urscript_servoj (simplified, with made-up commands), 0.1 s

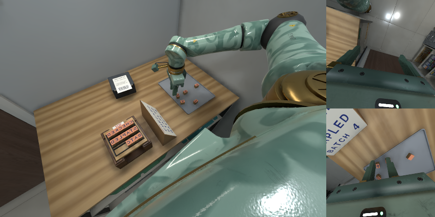R joints 89 71 -100 112 -125 87 -45, 419 -357 96, 0 1 -100, 89 -46 0, 31. L joints 23 128 -16 115 153 -92 38, 334 461 348, 0 0 -100, 0 100 0, 110. Torso joints 316. Base. Head -40 56. Camera 129 -46 559, 43 -36 -83, -65 -76 0
right: servoj([1.5537, 1.2305, -1.7515, 1.9546, -2.1864, 1.5267, -0.7867])
right: rq_move(184)
left: servoj([0.3940, 2.2376, -0.2721, 2.0093, 2.6619, -1.6124, 0.6692])
left: rq_move(0)
set_torso([0.316])
set_base([0.000, 0.000, 0.0000])
set_head([-0.7011, 0.9758])

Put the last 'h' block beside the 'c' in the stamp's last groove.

right: servoj([1.4862, 1.2463, -1.7582, 1.8522, -2.1673, 1.4336, -0.8239])
set_base([0.000, 0.000, -0.0001])
